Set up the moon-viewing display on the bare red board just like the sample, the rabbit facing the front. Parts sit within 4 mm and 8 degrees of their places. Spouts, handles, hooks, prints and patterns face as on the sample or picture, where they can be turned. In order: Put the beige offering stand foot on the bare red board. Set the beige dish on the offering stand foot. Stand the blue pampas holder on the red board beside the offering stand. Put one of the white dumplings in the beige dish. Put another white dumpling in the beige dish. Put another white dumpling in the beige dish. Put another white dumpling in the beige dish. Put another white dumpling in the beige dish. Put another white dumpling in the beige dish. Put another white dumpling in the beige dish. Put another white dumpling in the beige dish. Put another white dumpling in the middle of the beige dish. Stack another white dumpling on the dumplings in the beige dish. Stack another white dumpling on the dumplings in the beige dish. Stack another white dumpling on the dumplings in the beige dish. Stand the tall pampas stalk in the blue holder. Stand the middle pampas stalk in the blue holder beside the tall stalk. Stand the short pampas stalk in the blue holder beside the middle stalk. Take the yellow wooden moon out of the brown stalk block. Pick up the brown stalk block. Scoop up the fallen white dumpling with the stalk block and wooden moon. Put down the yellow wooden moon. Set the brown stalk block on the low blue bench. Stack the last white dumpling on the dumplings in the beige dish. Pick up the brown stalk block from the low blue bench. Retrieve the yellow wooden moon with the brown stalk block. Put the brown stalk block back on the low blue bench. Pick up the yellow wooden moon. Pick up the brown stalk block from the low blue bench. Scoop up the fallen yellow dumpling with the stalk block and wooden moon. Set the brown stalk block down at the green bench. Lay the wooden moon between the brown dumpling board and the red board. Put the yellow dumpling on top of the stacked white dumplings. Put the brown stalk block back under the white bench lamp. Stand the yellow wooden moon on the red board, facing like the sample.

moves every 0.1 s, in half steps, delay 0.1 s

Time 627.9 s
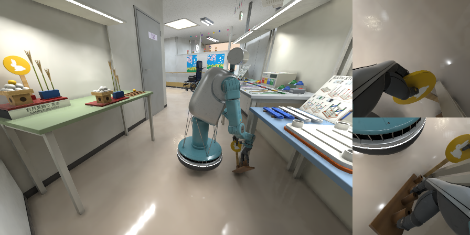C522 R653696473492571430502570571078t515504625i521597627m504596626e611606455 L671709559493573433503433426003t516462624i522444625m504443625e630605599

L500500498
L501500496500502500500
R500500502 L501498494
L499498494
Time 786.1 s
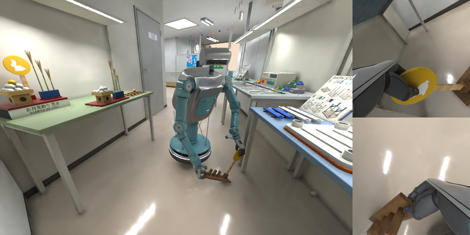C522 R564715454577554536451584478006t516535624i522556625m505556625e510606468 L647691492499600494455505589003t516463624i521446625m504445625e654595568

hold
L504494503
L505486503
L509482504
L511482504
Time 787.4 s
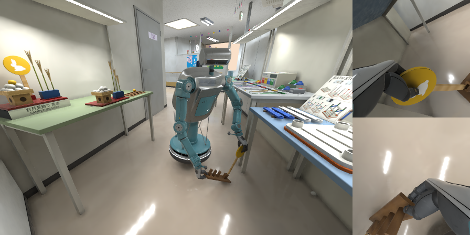C522 R563715454577554536451584478006t516535624i522556625m505556625e510606468 L652682495499600494455505589003t516463624i521445625m504445625e660589573

hold
hold
L498488500t503477491
L494478499
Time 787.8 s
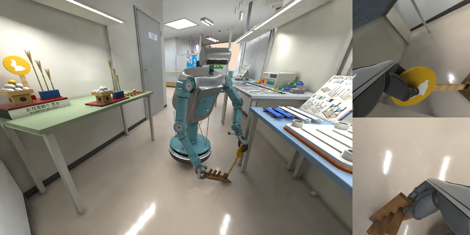C522 R563715454577554536451584478006t516535624i522556625m505556625e510606468 L652682495499600494455505589003t516463624i521445625m504445625e661588572

L487472505
L475472513
L460478525
L452486535
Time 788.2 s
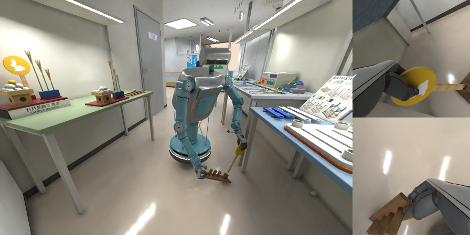C522 R564715454577554535451584478006t516535624i522556625m505556625e510606468 L649677496499600494455505589003t516463624i521445625m504445625e662586575

R504494501500500498500 L447490542
R507488504501500496500 L447490540
R509484506 L455490532e492500519
R509484506503500496500 L467494524
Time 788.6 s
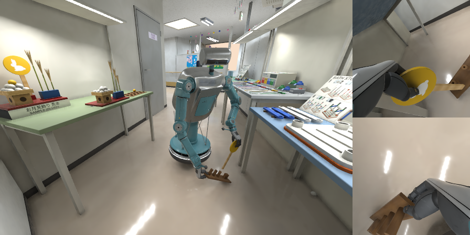C522 R564714454577553536452585478006t516535624i522556625m505556625e509606468 L638674504499600494455505589003t516463624i521445625m504445625e659586581

R509484504503500495500 L483496513
R511482504501500494500
R511482506501500494500e489498512 Lt502477490
R511482506503500495500e492500511
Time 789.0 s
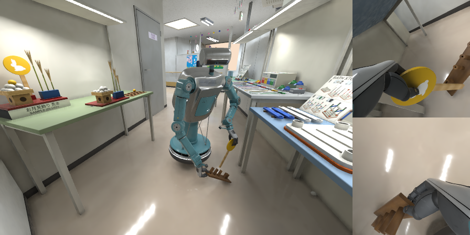C522 R566710456579550536454587479006t516535624i522556625m505556625e505606469 L634673507499600494455505589003t516463624i521445625m504445625e658586583

R513482505503500495500
R511484506503500495500
R511484506504500493500 L500500500
R511482504
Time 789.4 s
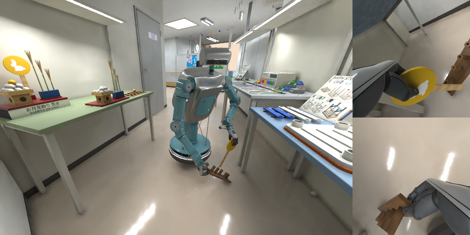C522 R569707457580547537457588481006t516534624i522555625m505556625e503606471 L634673507499600494455505589003t516463624i521445625m504445625e658586583

R508482502501500494500
R504482503501500494500
R502482502503500495500
R502482502i498482491m500491496
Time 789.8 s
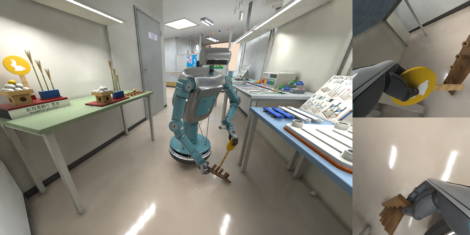C522 R571703458582544537460590482007t516533624i522554625m505555624e501605471 L634673507499600494455505589003t516463624i521445625m504445625e658586583

R502482500
R502482500501500494500
R502484500
R502486500503500495500
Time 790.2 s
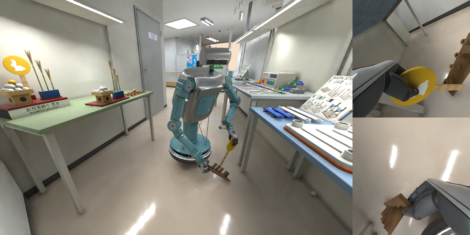C522 R571700458582543538461590482007t516533624i519555624m504555624e498605472 L634673507499600494455505589003t516463624i521445625m504445625e658586583

R500490500
hold
hold
hold
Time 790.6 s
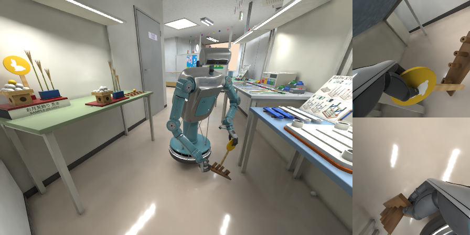C522 R571698458583541538462591483007t516533624i519555624m504554624e497604471 L634673507499600494455505589003t516463624i521445625m504445625e658586583

Rt496502500i501498500m500500502
hold
Rm500498502
Rt500504499m501496500
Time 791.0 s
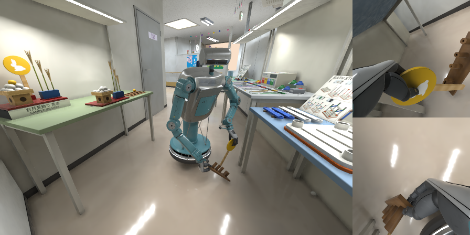C522 R571698458583541538463591483012t514530625i520556625m504557627e497604471 L634673507499600494455505589003t516463624i521445625m504445625e658586583

Rm501493498
R500500500500500500500t501504499m501492495
hold
hold
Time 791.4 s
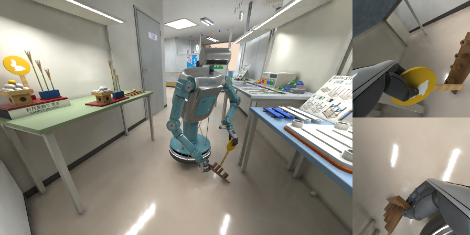C522 R571698458583541538463591483012t514528626i520555625m505555626e497604471 L634673507499600494455505589003t516463624i521445625m504445625e658586583

hold
R500498500500500502500 Lt501477490m501508496
R500498500497500505500
R502498502496500511500
R504496503495500513500
